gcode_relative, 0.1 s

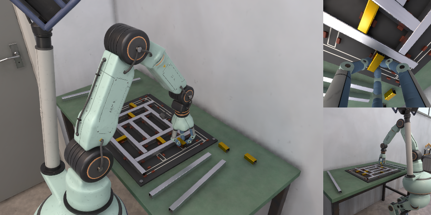R 389 34 32, 6 1 -100, 100 -2 6, 18, tips 0 -23 148, 12 8 146, -12 8 147. Base. Camera -239 -674 844, 49 67 -56, 79 -61 -3

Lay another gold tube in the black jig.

G91 G1 X-0.9 Y0.3 Z-1.1 A0.0 B0.0 C0.0 S3.4
